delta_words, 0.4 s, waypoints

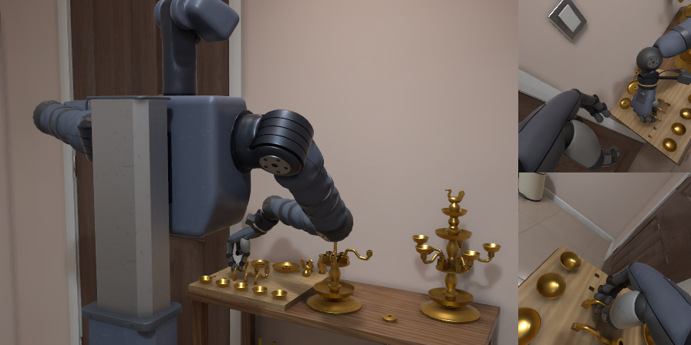R -64 471 1579, -7 100 -2, -85 -5 52, 3, tips 15 38 124, 25 56 126, 6 56 125, -10 42 56, -22 42 51. L -175 186 1587, 0 100 0, -84 0 -54, 47, tips 15 -16 124, 24 -78 126, 7 -77 125, -10 -40 66, -22 -39 59. Base. Camera 529, 0 12 99, 100 0 0

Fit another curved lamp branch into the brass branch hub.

R right 2 up 33 near 11 cw 1 close 3t502517494i498491497m499493496r500499501l501499500 L right 0 close 1i500500500m500500500r500500499l500500500 B500500500
